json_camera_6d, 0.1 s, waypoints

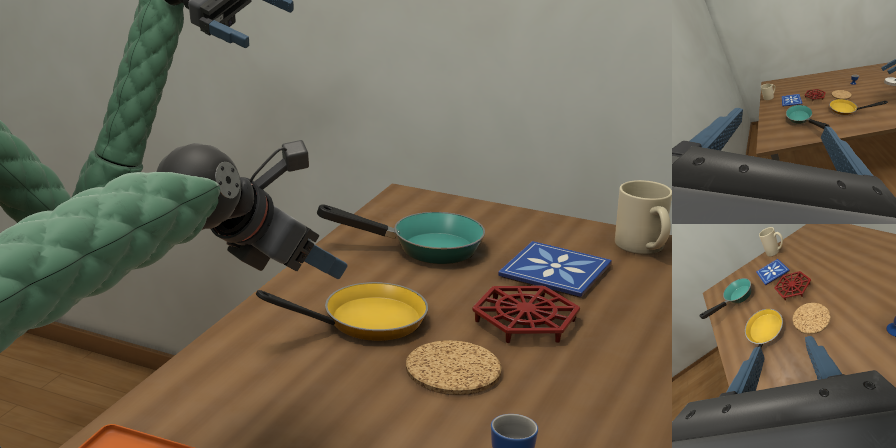R -22 36 1270, 57 35 75, 63 40 -67, 58. L -119 -338 1845, 81 43 -39, -58 59 -56, 110. Camera 729, 0 -92 -40
{"right": {"position": [-0.022, 0.036, 1.270], "rotation": [0.529, -0.849, -0.003, 0.631, 0.396, -0.667], "gripper": 0.058}, "left": {"position": [-0.119, -0.338, 1.845], "rotation": [0.007, -0.681, -0.732, -0.584, 0.591, -0.556], "gripper": 0.110}}

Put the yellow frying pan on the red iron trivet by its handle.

{"right": {"position": [-0.025, 0.035, 1.296], "rotation": [0.592, -0.804, 0.046, 0.597, 0.400, -0.695], "gripper": 0.057}, "left": {"position": [-0.120, -0.339, 1.845], "rotation": [0.006, -0.682, -0.731, -0.583, 0.592, -0.556], "gripper": 0.110}}
